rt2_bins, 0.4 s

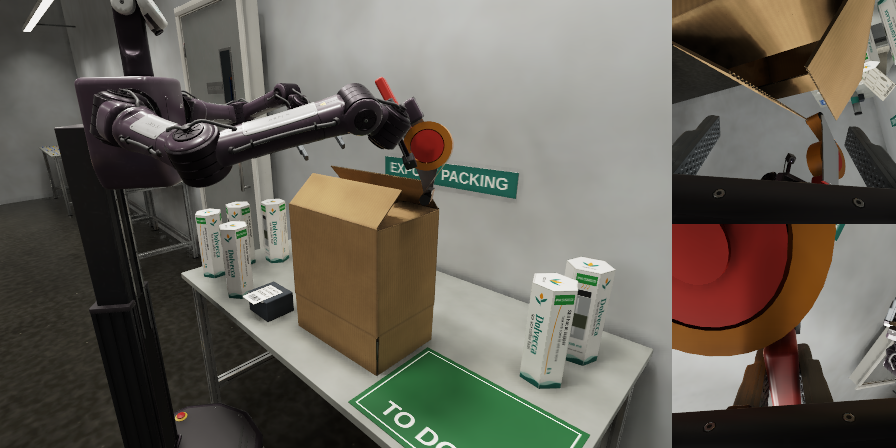R 697 -212 667, 36 93 3, -80 32 -50, 22. L 536 64 560, 31 -76 -58, 95 23 21, 110. Base. Camera 448 -1147 725, 9 94 -32, 99 -11 -3

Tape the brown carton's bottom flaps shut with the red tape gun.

0 183 91 77 180 183 59 255 133 109 128 112 159 161 1 128 128 128
